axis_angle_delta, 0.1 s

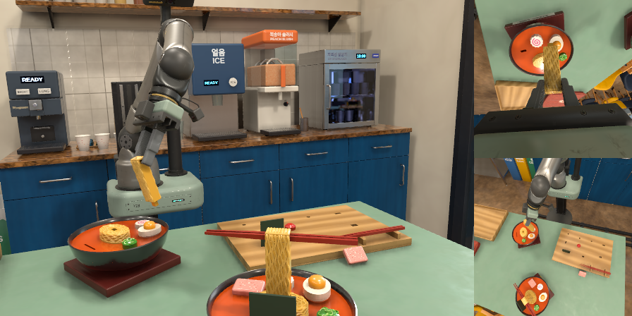R 603 -31 1080, 31 -42 -85, 90 42 12, 29. Base. Camera 1393 -101 1224, -93 32 -19, 33 94 -3

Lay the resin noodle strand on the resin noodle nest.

position: 1.1 -3.8 0.2; rotation: -0.98 -0.01 0.20 8.6; gripper: 0.0
